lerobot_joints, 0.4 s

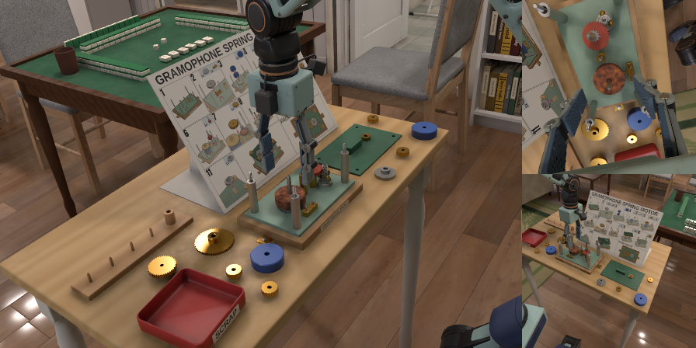R joints -32 33 -50 106 30 55 74, 493 -62 112, 0 -1 -100, -96 27 0, 75. Torso joints 279. Camera 189 698 611, 36 -77 -53, -92 -37 -10
{"j1.pos": -31.5, "j2.pos": 32.7, "j3.pos": -50.2, "j4.pos": 106.2, "j5.pos": 29.6, "j6.pos": 55.3, "j7.pos": 74.2, "grip.pos": 55, "t1.pos": 279.3}

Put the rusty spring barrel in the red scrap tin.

{"j1.pos": -29.4, "j2.pos": 36.6, "j3.pos": -47.2, "j4.pos": 108.2, "j5.pos": 33.8, "j6.pos": 50.1, "j7.pos": 71.3, "grip.pos": 55, "t1.pos": 279.3}
